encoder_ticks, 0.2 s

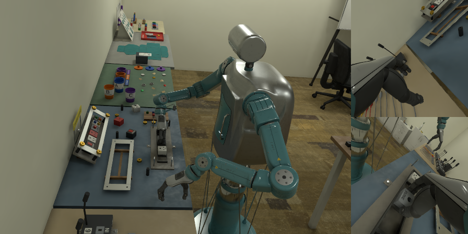R joints 28 40 -37 95 78 -72 -64, 403 -187 40, 0 1 -100, 0 100 1, 43, tips 14 17 124, 21 74 125, 4 74 125. L joints -16 67 0 129 35 -58 43, 381 359 122, 0 0 -100, -100 1 0, 73, tips 15 -3 124, 21 -91 126, 4 -91 125. Torso joints 348. Base. Camera 529 1299 1023, -11 -87 -49, -99 8 9
2366,2500,1626,3130,2931,1227,1318,43,14,17,124,21,74,125,4,74,125,1867,2805,2048,3521,2444,1388,2533,73,15,-3,124,21,-91,126,4,-91,125,348,0,0,2048

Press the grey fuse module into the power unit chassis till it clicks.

2366,2501,1628,3129,2932,1229,1317,45,14,15,124,21,76,125,4,76,125,1868,2805,2046,3520,2443,1388,2533,73,16,-3,124,21,-91,126,4,-90,125,348,0,0,2048
